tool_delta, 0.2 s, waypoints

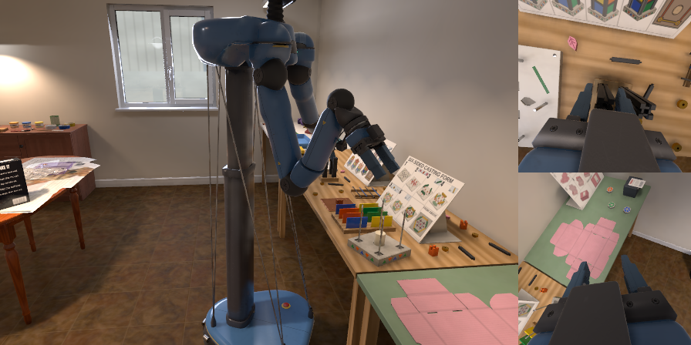R 330 266 831, 47 71 -53, -75 0 -66, 60. L 482 601 2093, 34 94 2, 6 0 -100, 44. Base. Camera 1523, 0 31 95, 100 -1 0

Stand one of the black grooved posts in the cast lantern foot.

R499500501 L498500505500500500500 B499500500
